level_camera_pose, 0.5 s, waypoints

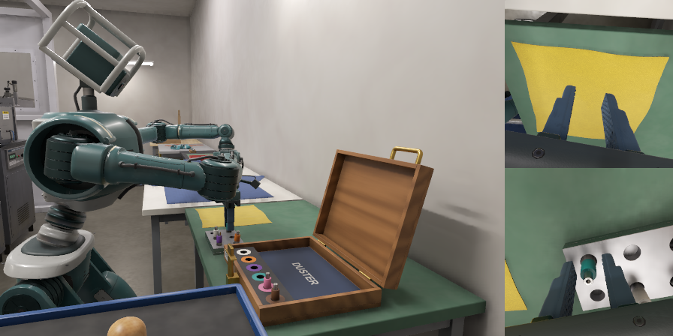R -71 344 1036, 0 100 1, 28 0 -96, 30. L -106 274 1391, 2 97 -25, 99 1 11, 30. Base. Camera 387, 0 15 99, 100 -1 0
R482586509500600501528500404030 L474568598502597475599501511030 B500500500

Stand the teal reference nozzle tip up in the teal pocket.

R482586509499600500528501404010 L474568598502597475599501510030
